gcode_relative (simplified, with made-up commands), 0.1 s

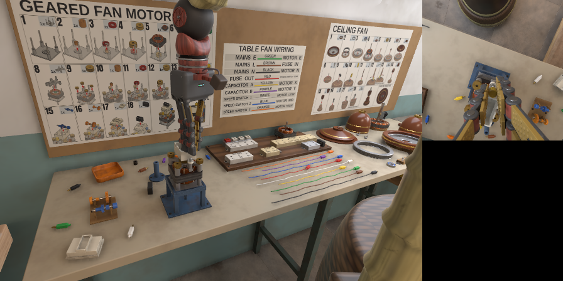R 348 409 214, 0 0 -100, -73 68 0, 13. Camera -174 368 459, 91 -1 -41, 1 -100 4

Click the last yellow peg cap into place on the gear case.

G91 G1 X0.0 Y0.3 Z-5.3 A0.0 B0.0 C0.0 S0.0
